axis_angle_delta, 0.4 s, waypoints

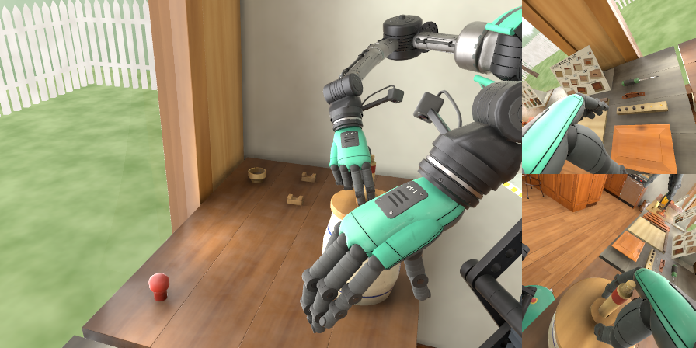R 361 -140 220, -22 8 -97, 35 94 0, 36, tips 15 19 124, 24 71 125, 7 69 125, -10 43 56, -22 42 51. L 539 280 340, 0 0 -100, -100 0 0, 96, tips 15 12 123, 21 -106 124, 4 -106 125, -13 -107 122, -28 -104 102. Base. Camera 710 626 652, -16 -89 -42, -98 18 -1

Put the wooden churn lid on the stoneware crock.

right position: -0.1 0.0 0.0; rotation: 0.03 -0.09 1.00 0.8; gripper: 3.9; thumb: 0.0 -0.1 0.0; index: 0.0 0.2 0.0; middle: 0.0 0.2 0.0; ring: 0.0 0.0 0.0; little: 0.1 -0.1 0.1
left position: 0.0 0.0 0.0
base: 0.0 0.0 0.0
